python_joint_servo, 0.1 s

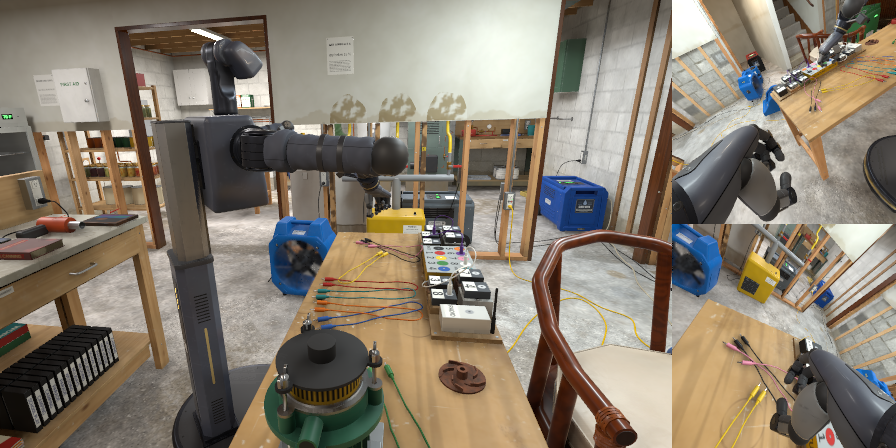R joints 87 52 -103 121 50 -55 56, 500 -144 159, 0 -2 -100, 90 44 -1, 11, tips 17 28 106, 18 66 107, 7 44 74, -10 40 66, -22 39 59. L joints 67 73 -57 82 117 -82 -38, 499 400 272, -21 -17 -96, -64 77 0, 8, tips 17 -31 106, 18 -63 108, 6 -43 74, -10 -41 66, -22 -39 59. Torso joints 737. Base. Camera -283 -1159 532, 50 82 -30, 85 -53 -3
right.servo_j([1.521, 0.915, -1.792, 2.103, 0.867, -0.952, 0.979])
right.gripper.move(0.011)
right.move_thumb(0.017, 0.028, 0.106)
right.move_index(0.018, 0.066, 0.107)
right.move_middle(0.007, 0.044, 0.074)
right.move_ring(-0.010, 0.040, 0.066)
right.move_little(-0.022, 0.039, 0.059)
left.servo_j([1.177, 1.277, -0.998, 1.427, 2.048, -1.428, -0.663])
left.gripper.move(0.008)
left.move_thumb(0.017, -0.031, 0.106)
left.move_index(0.018, -0.063, 0.108)
left.move_middle(0.006, -0.043, 0.074)
left.move_ring(-0.010, -0.041, 0.066)
left.move_little(-0.022, -0.039, 0.059)
torso.move(0.737)
base.move(0.000, 0.000, 0.000)

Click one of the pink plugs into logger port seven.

right.servo_j([1.459, 0.835, -1.836, 1.886, 1.100, -0.656, 0.626])
right.move_index(0.018, 0.065, 0.107)
right.move_ring(-0.010, 0.040, 0.065)
right.move_little(-0.021, 0.039, 0.059)
left.servo_j([1.177, 1.276, -0.998, 1.424, 2.048, -1.429, -0.664])
left.move_thumb(0.017, -0.030, 0.106)
left.move_index(0.017, -0.064, 0.108)
left.move_middle(0.007, -0.043, 0.074)
left.move_little(-0.021, -0.039, 0.059)
